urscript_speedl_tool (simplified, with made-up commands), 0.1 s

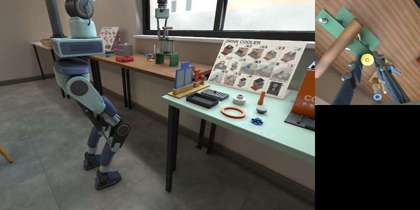R 33 41 1365, 0 100 1, -98 0 -21, 27. Base. Camera 1036, 0 42 91, 100 0 0

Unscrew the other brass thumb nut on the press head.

speedl(in_tool([0.000, 0.000, 0.000, -0.01, 0.02, -2.09]), a=5)
rq_move(255)
set_base([0.000, 0.000, 0.00])
